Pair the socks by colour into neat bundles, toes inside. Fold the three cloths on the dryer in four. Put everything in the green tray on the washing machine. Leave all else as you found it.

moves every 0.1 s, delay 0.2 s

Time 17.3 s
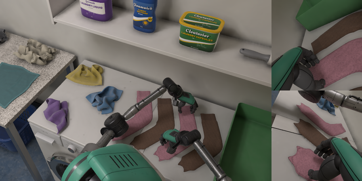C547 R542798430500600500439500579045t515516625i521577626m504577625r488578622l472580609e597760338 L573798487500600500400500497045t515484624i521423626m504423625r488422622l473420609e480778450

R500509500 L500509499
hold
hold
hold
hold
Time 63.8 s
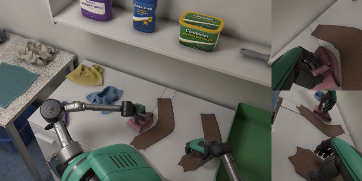C547 R571796416499600500439499579048t515515624i521578626m504579625r488579621l473581609e602762317 L508798472500600500455500410021t515471624i521435625m503435625r488435622l473433610e411743441

L503480491500506500500
L508483494500506500500
L513486495500507500500
L518488495499509501500
L521490496499509500500
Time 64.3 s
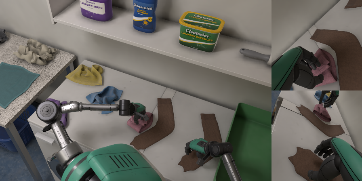C547 R571796416499600500439499579048t515515624i521578626m504579625r488579621l473581609e602762317 L509789467501600500448500415021t515471624i521435625m504436625r488435622l473433610e410740440

L522492497500509500500
L521495498500508499500
L517497499500506500500
L512498500500504500500
L506499500
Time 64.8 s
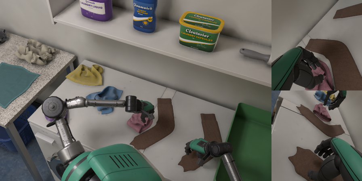C547 R571796416499600500439499579048t515515624i521578626m504579625r488579621l473581609e602762317 L519785465500600499435499424021t515471624i521435625m504436625r488435622l473433610e418734440

hold
hold
hold
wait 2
L498499502500499499500
L495497506
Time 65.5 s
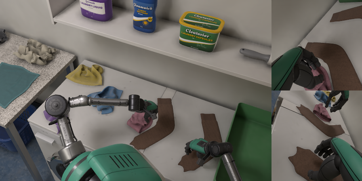C547 R571796416499600500439499579048t515515624i521578626m504579625r488579621l473581609e602762317 L521785465500600499434499425021t515471624i521435625m504436625r488435622l473433610e420733441

L491495510500497499500
L487493514500496498500
L483491518500495497500e485507496
L479490522500494496500e482507494
L475489524500493496500e481509493
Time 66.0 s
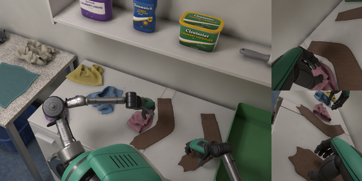C547 R571796416499600500439499579048t515515624i521578626m504579625r488579621l473581609e602762317 L517783470502600499437501422021t515471624i521435625m504436625r488435622l473433610e416735440

L472490526499492496500e479513494
L470491527498492495500e479517494
L469493526497492494500e478520494
L468496524496493493500e479525495
L470499523496494493500e481528496
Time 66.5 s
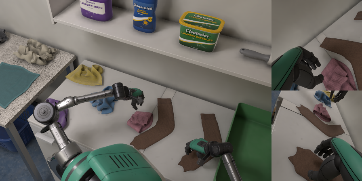C547 R571796416499600500439499579048t515515624i521578626m504579625r488579621l473581609e602762317 L503778484512599497449504414021t515471624i521435625m504436625r488435622l473433610e404744437

L474503520495495492500e485531498
L479508517494497492500e489535501
L487510514493499492500e493535503
L495512510493502492500e498535505
L504515506493504492500e505535509
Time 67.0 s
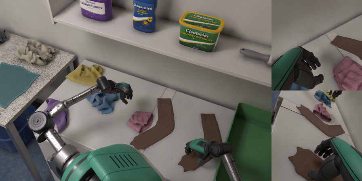C547 R571796416499600500439499579048t515515624i521578626m504579625r488579621l473581609e602762317 L492779492525596490455503411021t515471624i521435625m504436625r488435622l473433610e397757436

L514514502494507492500e511535512
L523514498494509493500e519534516
L534507493496512494500e525528518
L541506488497514496500e531524520
L546501484498515496500e535517520
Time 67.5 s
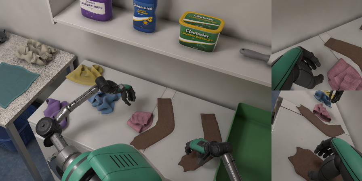C547 R571796416499600500439499579048t515515624i521578626m504579625r488579621l473581609e602762317 L499786493536590476446499416021t515471624i521435625m504436625r488435622l473433610e401774441

L550498480500516498500e538510520
L551493477502517499500e540502519
L551490474505517500500e540497517
L550486472506516501500e540490515
L547485471508515502500e540485513
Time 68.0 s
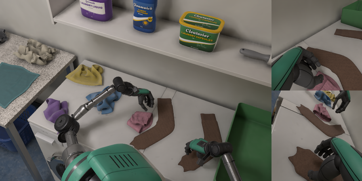C547 R571796416499600500439500579048t515515624i521578626m504579625r488579621l473581609e602762317 L523786483530589465424500435021t515471624i521435625m504436625r488435622l473433610e419782451

L543484471509514504500e538480510
L538484471510514504500e536477507
L533484472511513505500e532475504
L529485474512511505500e530475502
L525486477512509505500e527475500
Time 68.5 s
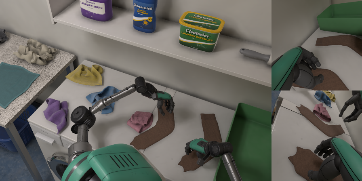C547 R571796416499600500439500579048t515515624i521578626m504579625r488579621l473581609e602762317 L545778469516595473410503458021t515471624i521435625m504436625r488435622l473433610e439774457

L521487481511508504500e522475498
L517488483510507504500e517475496
L513489486509505504500e517480496
L510491488508504504500e513484496
L508495492507503503500e510488497
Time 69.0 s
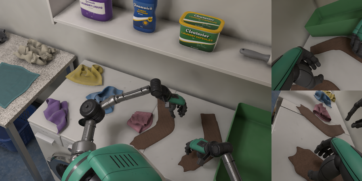C547 R571796416499600500439499579048t515515624i521578626m504579625r488579621l473581609e602762317 L556772460504599491404502472021t515471624i521435625m504436625r488435622l473433610e452761457

L506494494505502502500e507489497
L503497496503501501500e504493498
L501497498
hold
hold
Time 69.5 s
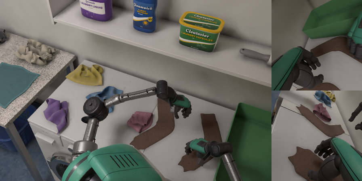C547 R571796416499600500439499579048t515515624i521578626m504579625r488579621l473581609e602762317 L559770457500600500403500476021t515471624i521435625m504436625r488435622l473433610e457755455

Rt500501500i500499500m500499500 L501500500t500501500i500499500m500499500r500499500l500499500
Rt500504500i500498500r500497500l500497500 L504501501t500506500i500494500m500493500r500494500l500494500
Rt501516498i500492499m500496499 L509502503t500510500i500490500m500489500r500490500l500490500
R500500500t500503500i500498500m500499500 L515506506500501500500
Rt501513498i500492499m500495500 L520508507
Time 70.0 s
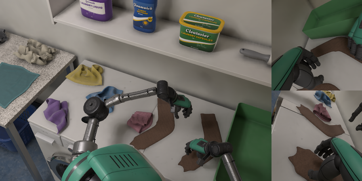C547 R571796416499600500439499579040t515521624i521575625m504577625r488577621l473579609e602762317 L560770457500600500403500476032t515477624i521430625m504429625r488429622l473427610e458755455

R500501500t499494500i500502500m500499500 L525511509500501500500m500499500
R500501500 L528513509
R500502500t499492501 L529515509501501500500
R500502500500500499500 L528516509
R499502500 L527517510500502500500
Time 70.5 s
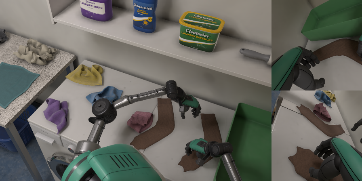C547 R571796416499600500439499579039t515520624i521575625m504575625r488576621l473578609e602763317 L573776462500600500402500478041t515481624i521425625m504425625r488424622l473423610e470756453

R499502500 L526517509500502499500e523503491
R500503500 L526517508
R500503500 L526517508501501499500
R500503500 L525520508
R500503500 L524520508500502500500
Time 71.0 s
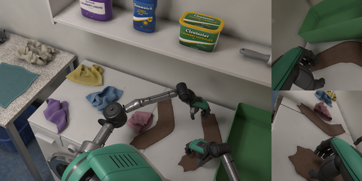C547 R571798416500600500439500579041t515519624i521575625m504575625r488576621l473578609e602763317 L585784466500600500402500480041t515481624i521425625m504425625r488424622l473423610e480758449

R500503500 L523521507
R499503499 L523522506501502499500
R499503499 L521521505
R500503500 L518519504501501499500
R500503500 L513514503500501500500
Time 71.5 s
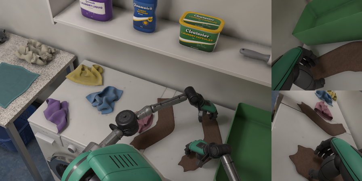C547 R571799416500600500439500579041t515519624i521575625m504575625r488576621l473578609e602763317 L597795469500600500401500484041t515481624i521425625m504425625r488424622l473423610e494762440

R500502500 L509511502500501500500
L504506501
hold
hold
hold
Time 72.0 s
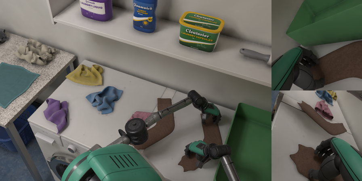C547 R571801416500600500439500579041t515519624i521575625m504575625r488576621l473578609e602764317 L602801470500600500401500485041t515481624i521425625m504425625r488424622l473423610e505763430

hold
R500502500 L500502500
R500507500 L500507500
R499512500 L500511500
R500512500 L500511500
R500509500 L500508500
